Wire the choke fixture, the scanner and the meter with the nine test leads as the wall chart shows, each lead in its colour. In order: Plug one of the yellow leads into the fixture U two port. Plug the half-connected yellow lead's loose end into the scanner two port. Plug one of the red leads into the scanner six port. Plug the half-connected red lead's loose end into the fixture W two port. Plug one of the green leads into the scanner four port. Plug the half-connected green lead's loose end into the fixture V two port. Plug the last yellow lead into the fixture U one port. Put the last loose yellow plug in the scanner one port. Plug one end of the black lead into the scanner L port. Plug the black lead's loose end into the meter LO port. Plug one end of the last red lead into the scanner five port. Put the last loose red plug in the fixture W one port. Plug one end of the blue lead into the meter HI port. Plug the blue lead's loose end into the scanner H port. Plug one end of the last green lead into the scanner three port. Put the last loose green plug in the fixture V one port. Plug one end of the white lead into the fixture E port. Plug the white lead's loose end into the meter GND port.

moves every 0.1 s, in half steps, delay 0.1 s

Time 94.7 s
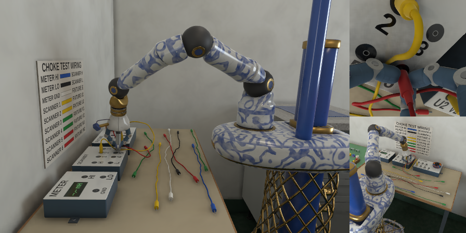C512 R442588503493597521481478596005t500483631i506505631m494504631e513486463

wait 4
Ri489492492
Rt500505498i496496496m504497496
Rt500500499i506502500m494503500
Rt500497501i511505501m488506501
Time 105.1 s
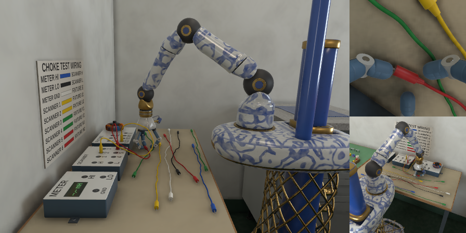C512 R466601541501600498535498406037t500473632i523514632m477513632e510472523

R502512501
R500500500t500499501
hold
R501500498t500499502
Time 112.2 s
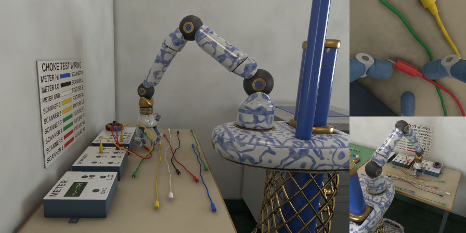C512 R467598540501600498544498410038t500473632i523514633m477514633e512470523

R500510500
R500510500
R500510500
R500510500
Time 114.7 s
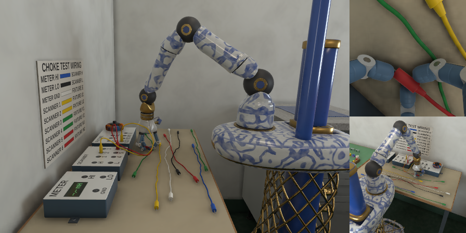C512 R466602541497600507542507410019t500475630i513507634m489506633e510471518

Rt500501502
R501496498i497499499
R501486498
R500478500
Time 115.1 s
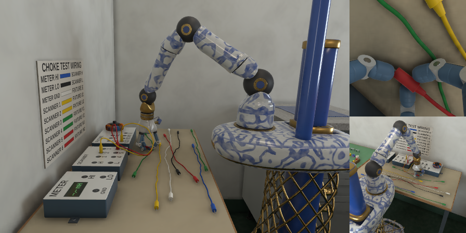C512 R466602540497600507543507410019t500475632i513507633m488506633e510470518

R500476500
R500486500
R500494500
hold
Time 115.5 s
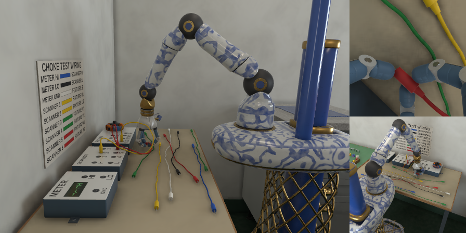C512 R466598540497600506542507410019t500475633i512507633m488506633e512468517

Ri499499499
Rt500503498i497498498m504499498
R500496500t500509495i489494492m511495492
R500492500t500515491i481489484m519490484
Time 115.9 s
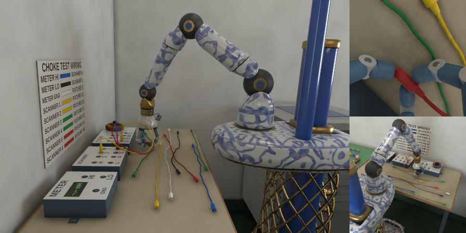C512 R466598540497600506542507410017t500476632i512506633m489506633e512468517

R500492500t500518488i476487477m523487478
R500492500t500515490i482490483m518490484
R500490500t500517489i480489484m520489482
R502490501t500514492i483491486m516490486
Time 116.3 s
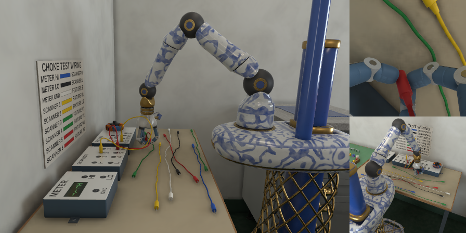C512 R466596540497600506542507410006t500481630i507503629m495503629e513467517

R502490501t500511494i485492488m514492489
R500492500
Ri485491487
R500498500
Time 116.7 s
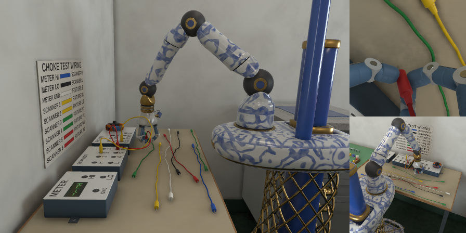C512 R466594540497600506542507410006t500481631i507503630m495503630e514466517

hold
hold
R500490500t500511494i486492488m513492489
R500474500t500509495i488493490m511494491
R500454500t500508496i489494491m510494493
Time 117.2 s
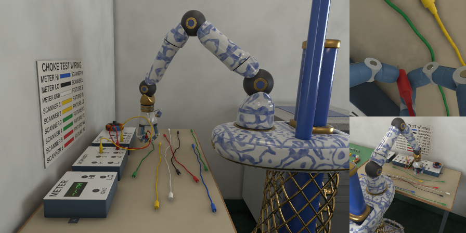C512 R466592540497600506542507410006t500481631i507503630m495503630e515464517

R500434500498500499500t500507496i490494492m508495494
R499414502494500499500
R496402503488500496500t500508495i489494491m509495493
R489398504486500493500i488494490m510494492
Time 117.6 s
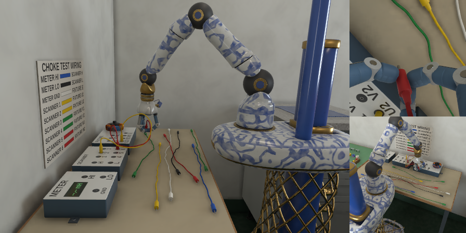C512 R466576541497600503543504410006t500481631i507503631m495503630e524455517

R474402507482498491500t500509495i488493490e514490512
R446424513480498490500t500508495e481520520
R422452517480498490500i489494490m510495493
R412496519480498490500m509495493
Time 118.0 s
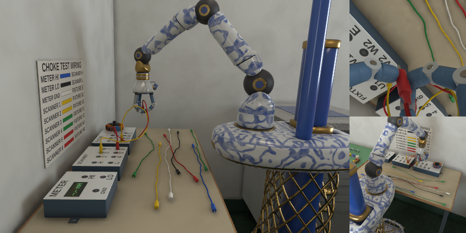C512 R458557542503600491544490411006t500481631i507503631m495503630e522459522

R416538516481500493500
R440574512483500494500
R467594508486498497500
R485592504489500499500
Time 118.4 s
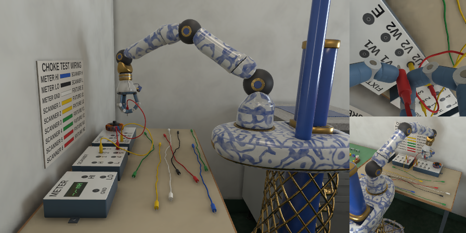C512 R443567545509597477544476413006t500481631i507503630m495503630e508480531

R496576500
R500554500m509495494
R500532500
R500516500t500508496
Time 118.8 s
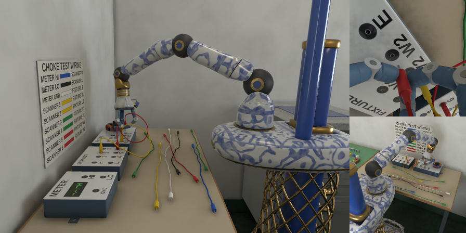C512 R442581545510596474543472414006t500481631i507503630m495503630e505487533

Ri489493490
hold
Rt500505497i492495493m505498497
hold
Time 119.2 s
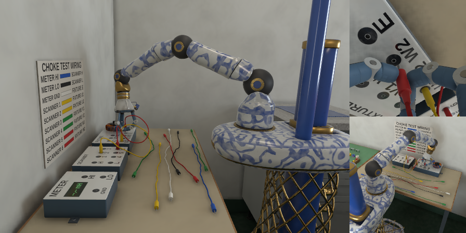C512 R442582545509596474543473414006t500480632i507503631m495503630e505487533

R497502501
R496504503501498498500
R496506503
R496506503
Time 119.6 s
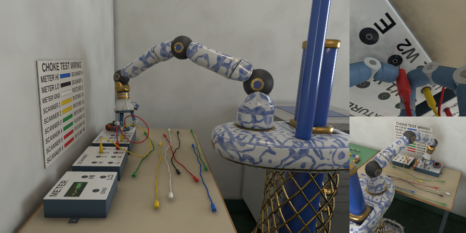C512 R442583546510596474544473414006t500480632i507503631m495503630e504489533

R498506504
R499508502
R500508500
R501506498
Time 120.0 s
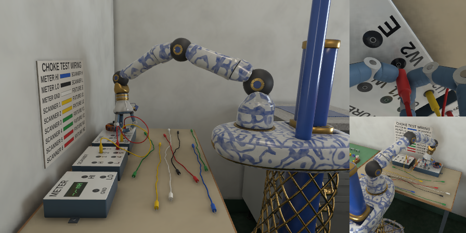C512 R441585546510596474544473414006t500480632i507503631m495503630e504490534

R501508498
R500508500
R500510500i491494492
R500512500t500506497i490493491m507497496
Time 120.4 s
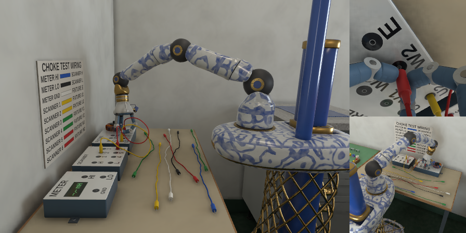C512 R441586546510596475544473414006t500480631i507503630m495503630e503491534

R501512498t500507497i491495493m509495493
R501512498i490494492
R501508498
R501508498
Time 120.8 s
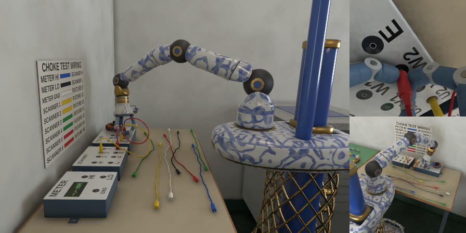C512 R441587546510596475544473414006t500481630i507504631m495503630e503492534

hold
hold
R500500500500500500500
hold
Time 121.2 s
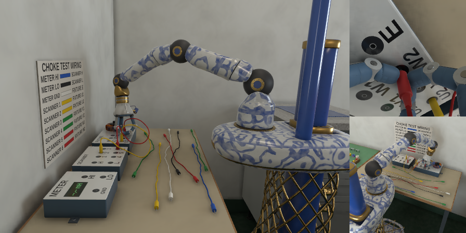C512 R441588546510596475544473414006t500481630i507504631m495503630e503491534

hold
Ri490494492
R500500500
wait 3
Ri491494492m508495493
R500502500t500503499i496497497m503497497
R501506498t500499500i501500500m499500500
R501508498499500497500i502500500m498500500
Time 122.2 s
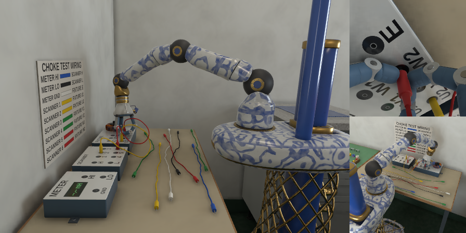C512 R441588546510596475544473414007t500481630i507504631m494504630e503491534

Rt500498500i503501500m497501500
Rt500497501i503501500m497501500
Rt500495501i503501500m497502500
Rt500493503i509505501m491505501
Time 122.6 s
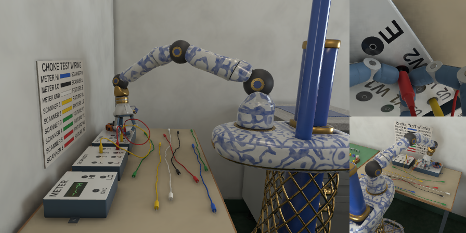C512 R441588546511596475543473414012t500480629i510505631m491505631e503492534

Rt500492504
Rt500491505i506504501m493504502
Rt500491505
Rt500492505
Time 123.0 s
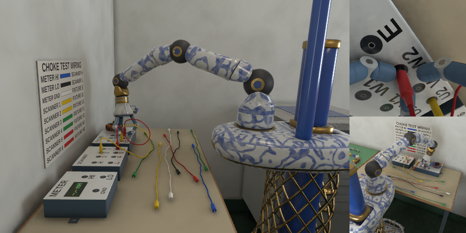C512 R441588546510596475544473414026t500476631i518510632m483510632e503492534

Rt500492504
R500504504504500502500
R498502508511500505500t500492504
R500494509519500507500
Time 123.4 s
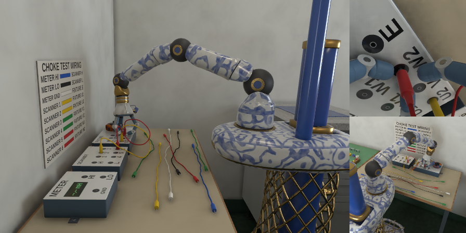C512 R441587546508598480544478413029t500473632i518510632m483510633e504489532

R501482507522500509500
R499474502521498511500t500499501
R501474503521498511500t500503498m501500500
R500480500517500506500t500503497i496498500m504498500
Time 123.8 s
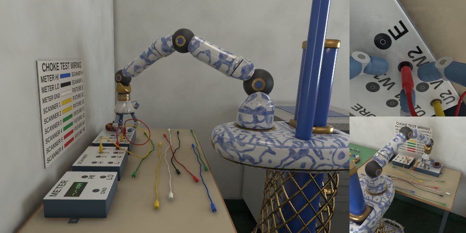C512 R441583548501600496545496411032t500469635i518510632m483510633e506479525

Rt500503497
R500498500502500501500i496498500m504497500
Rt500501500i496498500m504497500
Rt500505500i496498500m504497500
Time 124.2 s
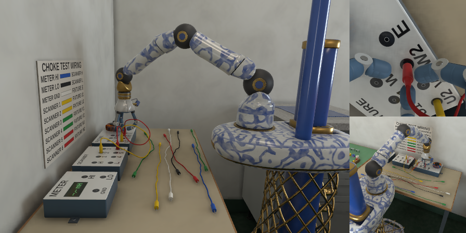C512 R441582548499600500545500411023t500472632i514508632m487507633e507477523

Rt500500501i496498500m505498500
Rt500502500i496497500m505498500
Rt500506500i496497500m501500500
Rt500508500i501500500
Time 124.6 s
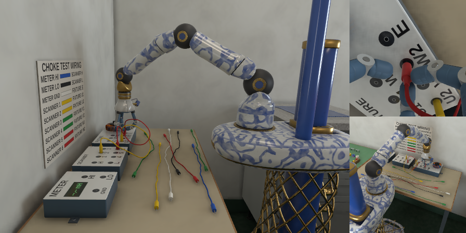C512 R441582548500600500545500411015t500475633i510505633m491505633e507477523

R500502500t500508500i501501500
R500504500t500506500
R500508500t500506500
R500510500t500506500
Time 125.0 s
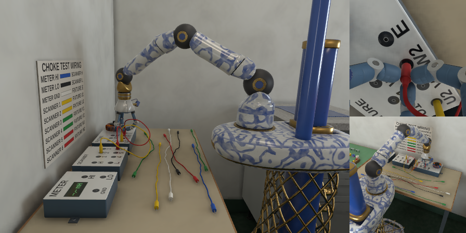C512 R441583548500600500545500411011t500484633i511506633m490506633e507478523

R500512500t500501499i499499499m501499499
R500512500t500504496i491495494m509495494
R500512500t500508493i485491488m515491488
R500510500t500511492i482490485m517490485
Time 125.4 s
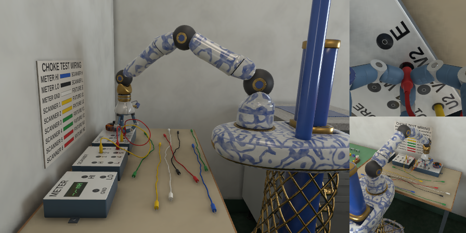C512 R441585548499600500545500411007t500487631i510505632m491505632e506479523

Ri483491487m517491487
hold
hold
R501504503t500508495i488494491m512494491
R501500503t500502499i496498498m504498498
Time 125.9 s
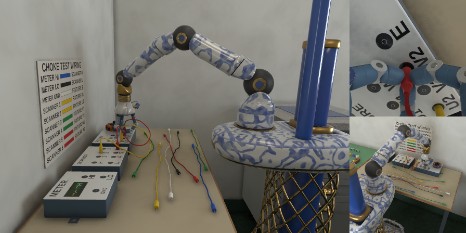C512 R441585548499600499545500411007t500487631i510505632m491505632e506479524

R500496500t500499500i501500500m499500500
R500494500t500498500i501501500m499501500
R500494500t500498500i502501500m498501500
R500494500t500498499i502501499m498501499
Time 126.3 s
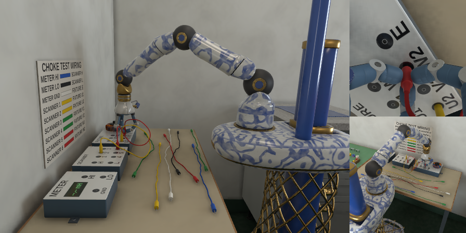C512 R441584548500600500545500411011t500485632i512507632m490506632e506478523

Rt500494500i506503500m493504500
R500498500i506503500
Rt500497501i505503501
Rt500499501m497502501
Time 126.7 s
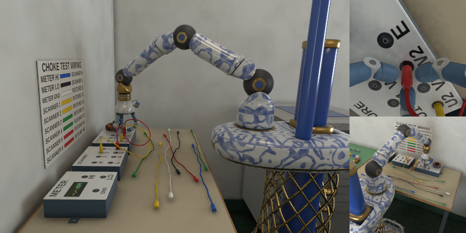C512 R441584548500600500545500411024t500479632i517509632m483509632e506478523

hold
hold
R500496500
R500492500
R500490500
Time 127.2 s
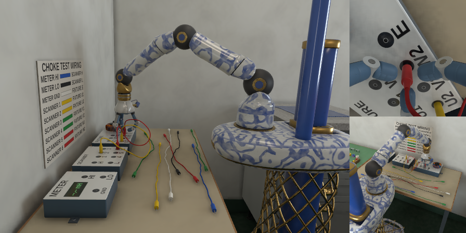C512 R441583548500600500545500411026t500479632i518510632m482510633e507478523

R500492500
hold
R500498500
Rt500504500i498499500m503499500
Rt500506500i496498500m504497500
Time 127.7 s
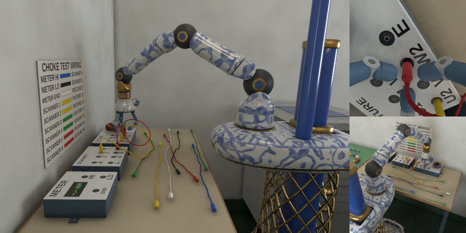C512 R441582548500600500545500411025t500479632i518510632m482510633e507477523

Rm504497500
Rt500504500i496498500m505497500
Rt500504500i496498500m505498500
Ri496498500m505498500
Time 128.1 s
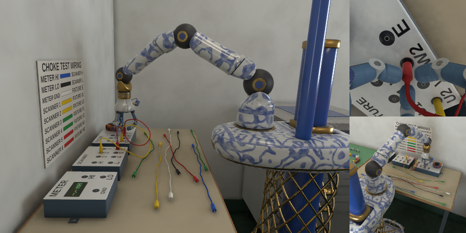C512 R441582548500600500545500411014t500485633i514508633m487507633e507477523

Rt500504500i496498500m505497500
Rt500502500i496498500m505497500
Rt500502499i497498498m503498498
Rt500506495i491495492m509494491
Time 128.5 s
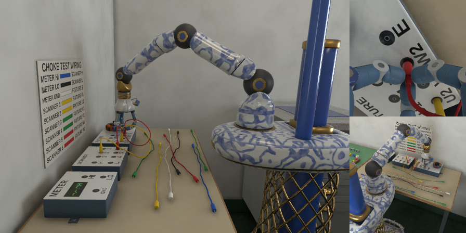C512 R441582548500600500545500411008t500488633i511506633m491505634e507477523

Rt500505495i492496493m507496492
Rt500503498i496498498m504498497
Rt500503498i496498498m504498497
Ri495497497m505497497
R500502500t500504498
hold
Rm505497496
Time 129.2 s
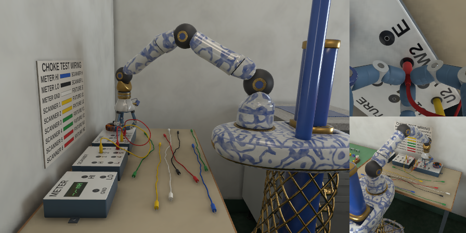C512 R441582548499600500545500411007t500488632i511506632m491505632e507477523

Rt500504497i494496496m506497496
Rt500505497i494496495m507496495
Ri493495495
Rt500506496i492495494m508495494
hold
R500504500t500507495i491494493m509495493
R500508500
R500512500t500508495i490493492m511494492
R500516500
R501520498t500509494i488492491m512493491
R501524498
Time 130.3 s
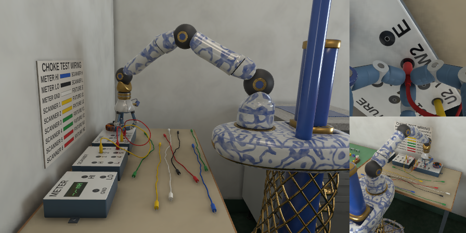C512 R441583548499600500545500411007t500488632i511506631m491505632e507478523

R500522500t500510493i487492490m513492490
Ri486492490m514492489
Rt500511493i485492489m514491488
hold
Rt500512492i484491488m516491487
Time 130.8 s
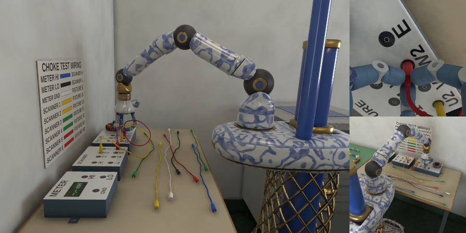C512 R440584548499600500545500411007t500488631i511506631m491505631e506478523

Rt500509494i487493491m512493490
R503516499t500503498i495497497m505497497
R503514499t500499500i500500501m500500501
R502510501t500499500i501501500m499501500
R502508501t500498501i502501501m498501501
R502506501t500497501i503502501m497502501
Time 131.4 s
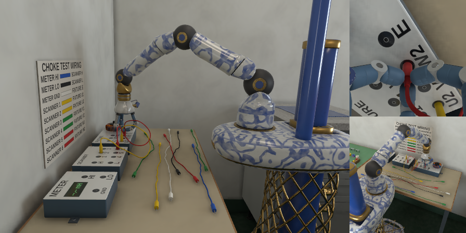C512 R441584548499600500545500411009t500487630i511506631m491505631e506478524

R502500501t500497501
R501488498t500491501i508505501m490506501
R500476500t500487501i512507501m486508500
R500456500t500484503i515509504m483510503
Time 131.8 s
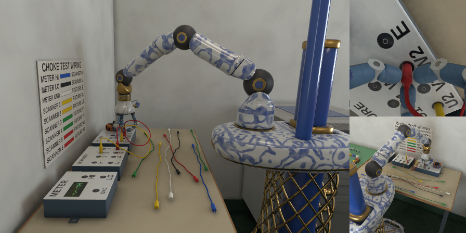C512 R441583548500600500545500411021t500480632i516509632m485509632e507477523

R501436503t500485508i517510511m483510510
R503414508t500482514i516510514m487508513
R504400518t500481511i517510510m485508510e525464495
R508394533t500480506i516509505m484509506
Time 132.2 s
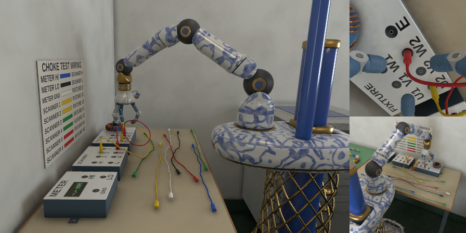C512 R441567549499600500545500411066t500459643i537521644m465521643e512469523

R512396539t500481501i516509501m483510502
R522404527501502498500t500481500i516509501m483510501
R534422499501504498500t500488500i511506500m488507500
R543458455499510497500t500494500
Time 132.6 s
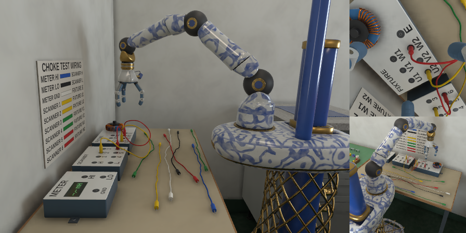C512 R445545555499600500545501411112t500435647i556532647m446532647e520461523

R546500418499518497500
R542524403500524496500
R541530402500528496500
R538532403500530496500
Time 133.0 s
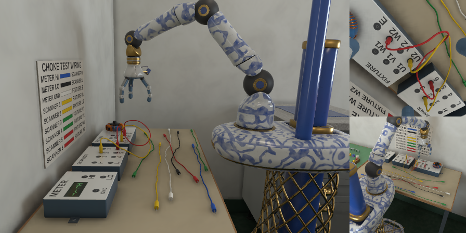C512 R454545537501600500531500405120t500432647i559534647m441534647e528452513

R536530406500532496500
R536530406501534494500
R538530407501534494500e512492454
R536530406500534496500e510494454
